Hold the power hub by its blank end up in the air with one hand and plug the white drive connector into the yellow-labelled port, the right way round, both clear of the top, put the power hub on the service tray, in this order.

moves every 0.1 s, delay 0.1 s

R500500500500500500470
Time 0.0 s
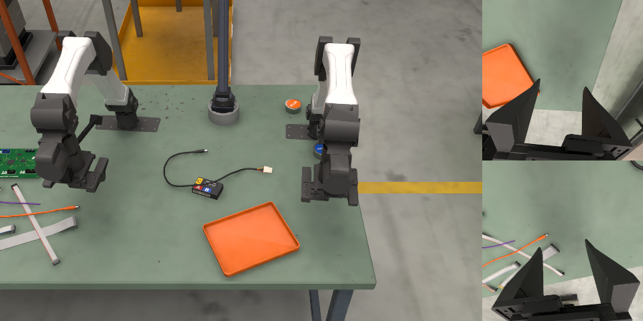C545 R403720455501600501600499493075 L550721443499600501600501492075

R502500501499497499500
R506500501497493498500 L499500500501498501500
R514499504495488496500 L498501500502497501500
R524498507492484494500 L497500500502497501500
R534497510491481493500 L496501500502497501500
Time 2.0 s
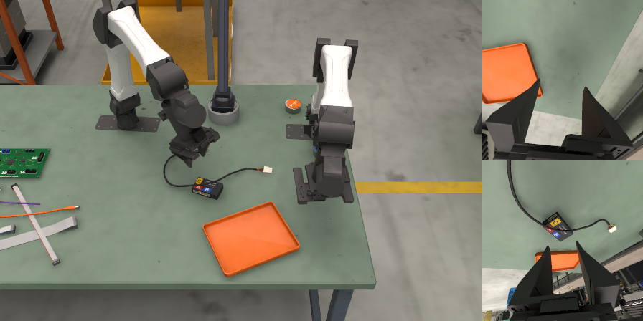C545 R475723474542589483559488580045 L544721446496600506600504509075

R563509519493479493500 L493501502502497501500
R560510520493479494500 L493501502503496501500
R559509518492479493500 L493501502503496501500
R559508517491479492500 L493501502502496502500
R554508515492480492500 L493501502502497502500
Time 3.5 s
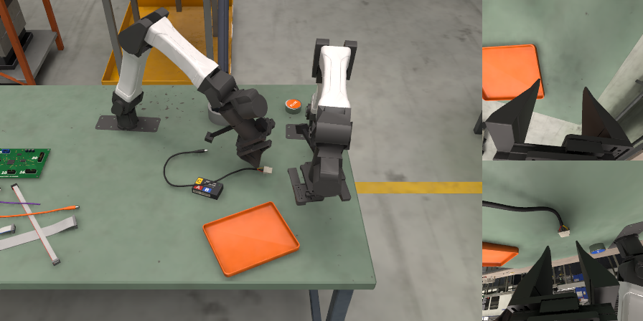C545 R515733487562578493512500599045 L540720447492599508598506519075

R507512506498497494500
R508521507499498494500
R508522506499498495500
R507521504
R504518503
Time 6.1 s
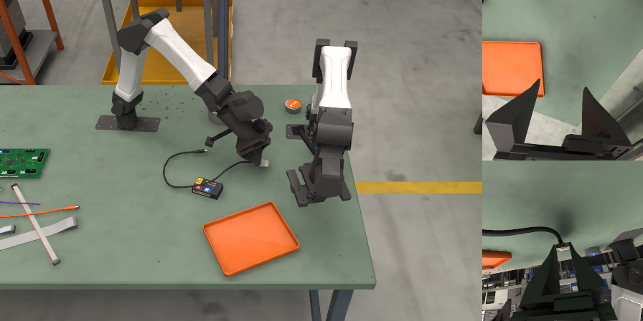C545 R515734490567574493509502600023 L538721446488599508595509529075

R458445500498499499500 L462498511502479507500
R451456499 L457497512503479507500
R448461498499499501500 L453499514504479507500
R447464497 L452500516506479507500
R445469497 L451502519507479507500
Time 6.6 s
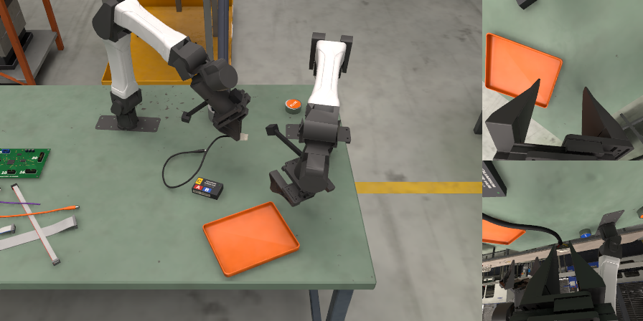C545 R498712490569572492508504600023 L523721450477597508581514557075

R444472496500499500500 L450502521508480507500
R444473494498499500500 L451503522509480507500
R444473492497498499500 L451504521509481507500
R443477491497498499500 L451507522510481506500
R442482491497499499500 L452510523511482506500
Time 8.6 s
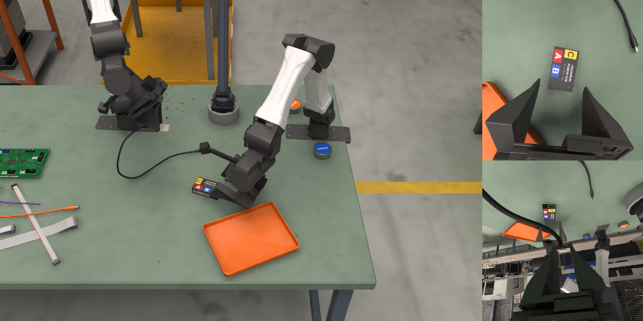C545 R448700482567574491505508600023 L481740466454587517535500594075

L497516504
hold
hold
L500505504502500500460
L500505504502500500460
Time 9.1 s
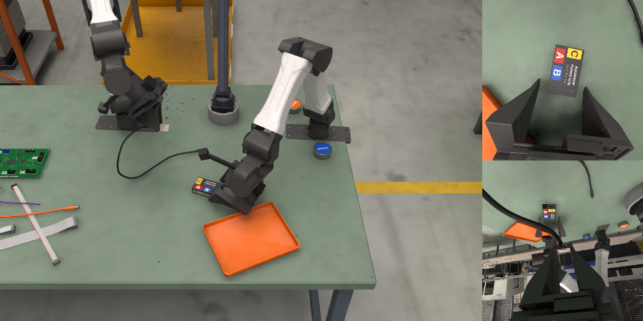C545 R448700482567574491505508600023 L480744466454587517535500594075

L500505504502500500460
L499504503502500500460
L499504503502500500490
L500504503502500500490
L500504503502500500490
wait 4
R501504501501500501500 L501488501501500501500
R505508499 L504473500500500502500
R512513497502500501500 L515461504500498501500
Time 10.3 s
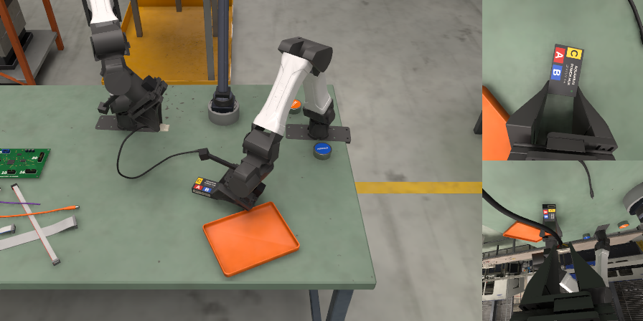C545 R448701482567574491505507600023 L481744466454587517534500594044

R521518496 L526453505499495502500
R530524496 L537454505498493503500
R537528496502500502500 L544462507498492502500
R543531496 L549471510499491502500
R547531496 L549477511500490502500
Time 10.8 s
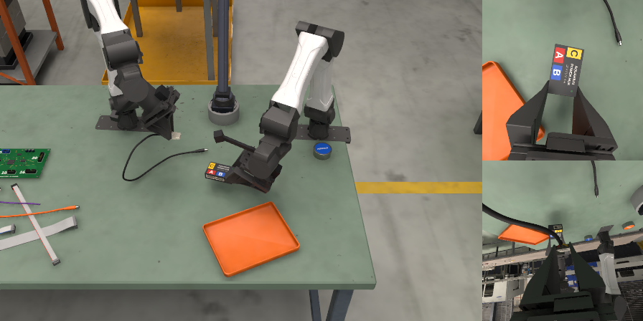C545 R458707481567574492505506600023 L493729468453587513528500596044

R551527494 L548482511500490502500
R553522492500500500500 L542485510500491502500
R551519492 L533489509500492502500
R546514493500500500500 L522492508500492502500
R539507494 L511494505500494502500
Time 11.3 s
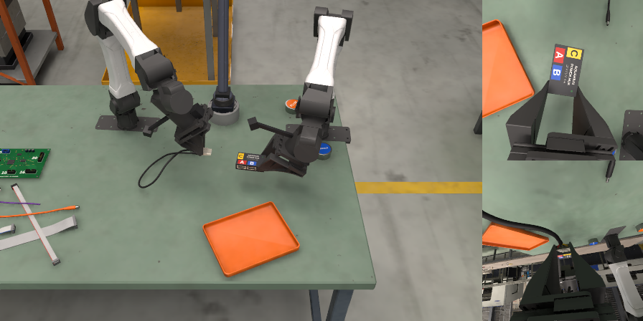C545 R478718478566575493505505600023 L512723471452587506514501599044

R531503495 L502495504499496502500
R520501496
L498497502500498502500
hold
hold
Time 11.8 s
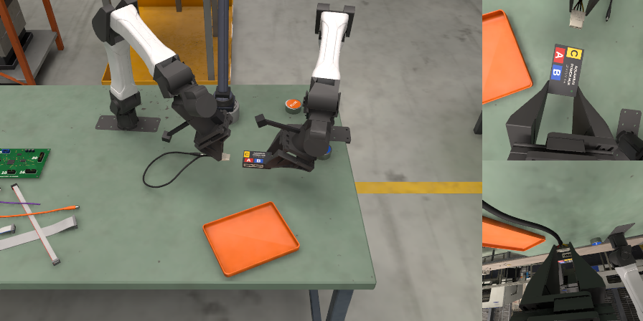C545 R489721477566575494504505600023 L515722472451587503508501600044

R510497497499500499500
R516497496499500498500
R521497497
R521497497
R519497497
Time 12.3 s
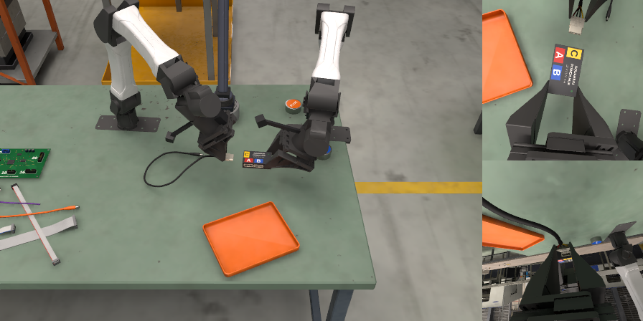C545 R492720477566575494504505600023 L515722472451587503508501600044

R516498497
R512498498
hold
R506498497
hold
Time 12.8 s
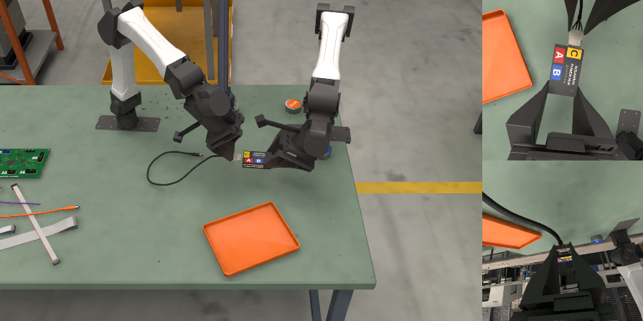C545 R496720477566574494504505600023 L515722472451587503508501600044

hold
R504500497499499498500
R504502497 L497497501
R508500497
R512497498499499497500 L496496501499500503500
R524487496497497492500 L491491502499501507500
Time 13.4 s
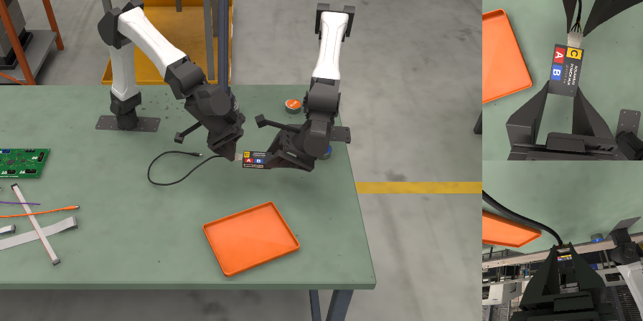C545 R497720476568573494504506600023 L515722472451587503508501600044

R538475496494493485500 L484485503499502511500
R550463496491488480500 L477479505500504516500
R561450497488483474500 L469472507500505520500
R570435502486481466500 L463466508500506525500
R581419508484481458500 L458459510500508530500
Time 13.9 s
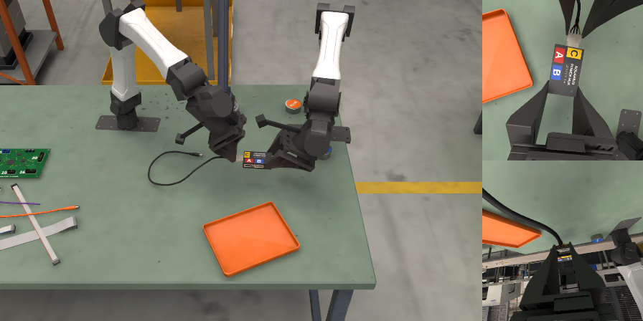C545 R498720476568573494502506600023 L515722472451587502507501600044

R594403512483481451500 L452453511500510534500
R606390515481480446500 L448447513500511538500
R613386514478475446500 L447445513501510539500
R617385513474468447500 L446444513
R612384510472464445500 L446444512501509540500
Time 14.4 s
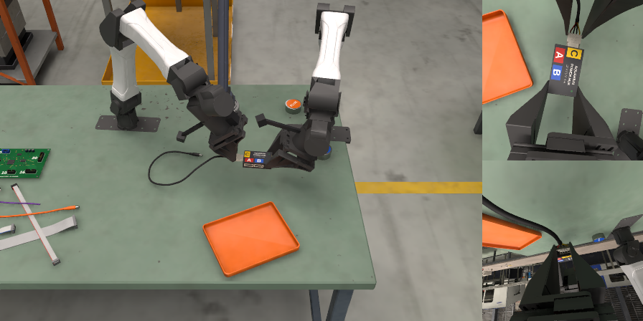C545 R499720476568573493506504600023 L514722473450587503509502600044

R606384508470462442500 L446444512
R602384510472467439500
R599384513476472438500
R604384516479477439500
R610384517481478443500
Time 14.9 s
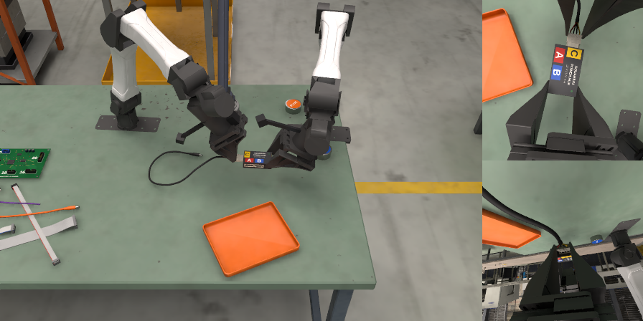C545 R499719475568573493502508600023 L514721472450586502507502600044

R615384515479473446500
R617385512475467447500
R612385509473463446500
R606385508470461442500
R601385511473466438500
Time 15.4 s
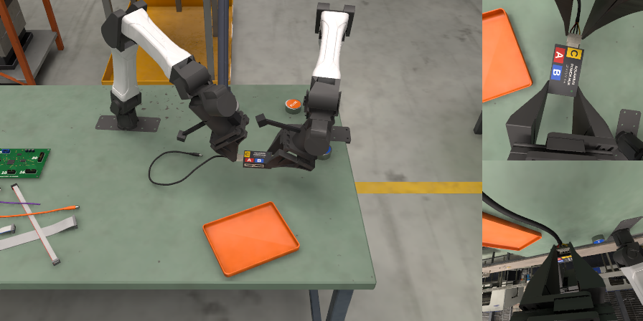C545 R500719476566575494503505600023 L514721473450587503508501600044

R598385513477472437500
R603384516479477439500
R609384517481478443500
R613384516479474446500
R615384513476469447500
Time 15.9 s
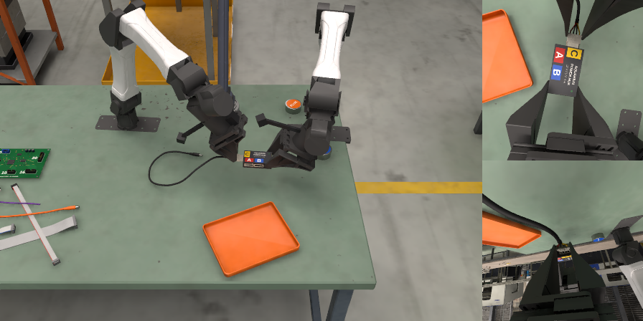C545 R500719476568572492505506600023 L514721473450586503508502600044

R610383512475467445500
R605382512474468441500
R603381513
hold
R603382513
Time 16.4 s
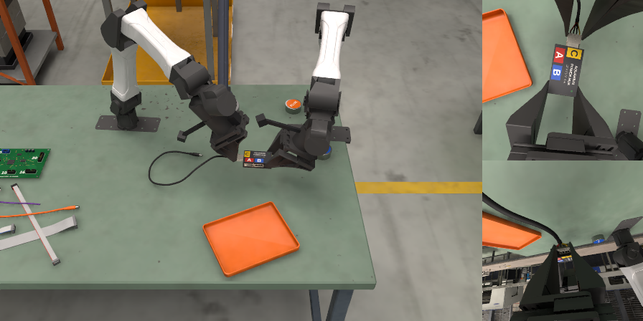C545 R500719476567574493504506600023 L514721473450586503508502600044

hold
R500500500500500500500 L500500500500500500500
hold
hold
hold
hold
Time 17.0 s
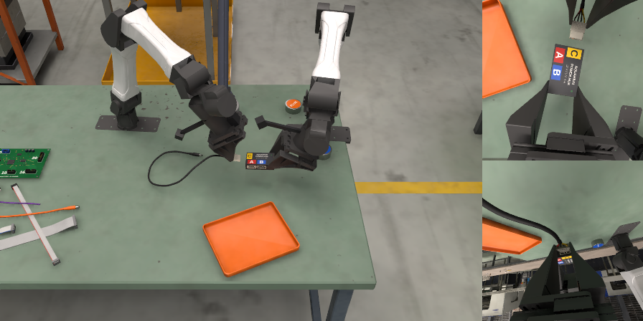C545 R497722478562578494505503600023 L517723473455589503508501600044

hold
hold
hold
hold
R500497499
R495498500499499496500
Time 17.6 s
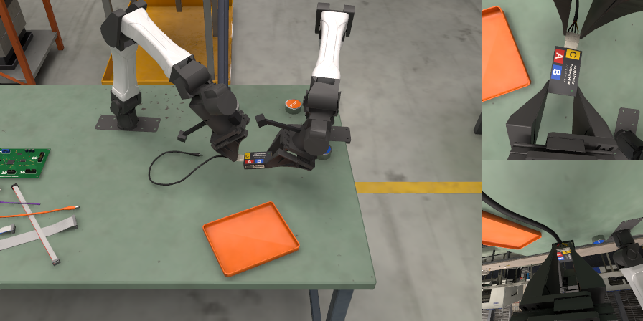C545 R498720476565576493505505600023 L516722473452588503508501600044

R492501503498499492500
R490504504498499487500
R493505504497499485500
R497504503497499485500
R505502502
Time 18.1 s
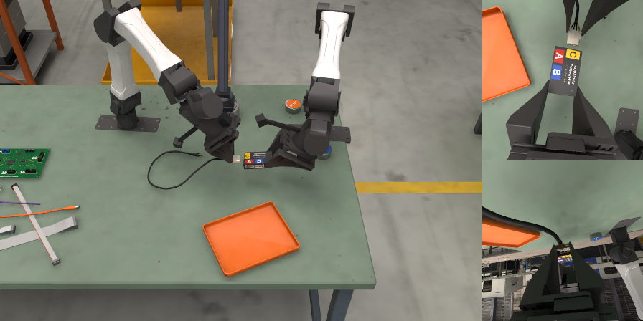C545 R496723477574567492505506600023 L515722473452588503508501600044

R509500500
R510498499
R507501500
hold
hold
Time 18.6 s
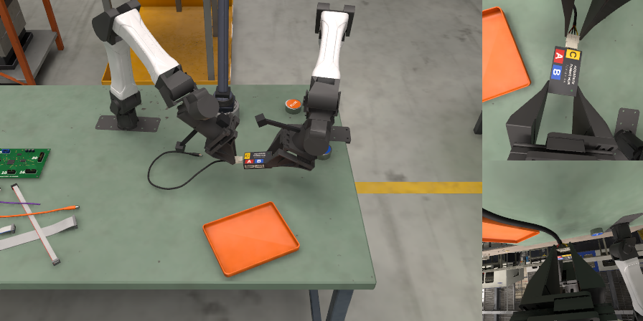C545 R498723477578562491505508600023 L515722473452588503508501600044

hold
R507497501
R509496502
R509496501
R508497499
R507497498499500499500
